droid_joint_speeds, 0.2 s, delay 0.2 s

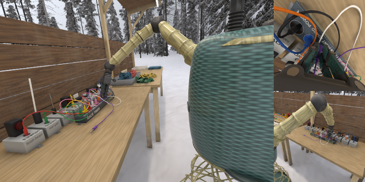R joints 142 33 11 97 -30 -35 -31, 821 -357 82, 27 22 -94, -62 78 0, 13. Torso joints 495. Base. Camera 251 591 368, 28 -92 -26, -96 -26 -9

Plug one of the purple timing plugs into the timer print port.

[-0.11, -0.16, -0.02, -0.13, 0.01, -0.23, 0.04, 0.94, -0.001, 0.000, 0.000, 0.00]
